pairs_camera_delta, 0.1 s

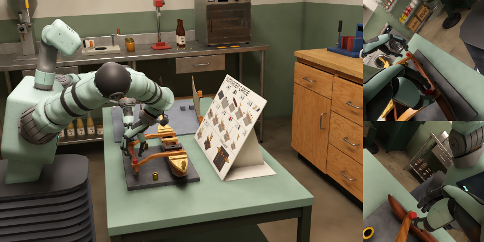R -155 110 1335, 4 95 32, -98 10 -17, 20, tips 13 23 105, 20 55 105, 5 56 105. L -195 61 1513, 8 89 44, -21 -42 88, 12, tips 13 -25 105, 21 -50 105, 5 -51 106. Base. Camera 626, -5 -95 -32

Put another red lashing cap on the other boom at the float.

R: position x=+0 y=+4 z=+1 rotation rx=+0.1 ry=+0.1 rz=-0.4 grip=+1 thumb thumb_x=+0 thumb_y=+0 thumb_z=+0 middle middle_x=+0 middle_y=+0 middle_z=+0 | L: position x=+0 y=-5 z=-1 grip=+10 thumb thumb_x=+0 thumb_y=+5 thumb_z=+0 index index_x=+0 index_y=-7 index_z=+0 middle middle_x=+0 middle_y=-8 middle_z=+0
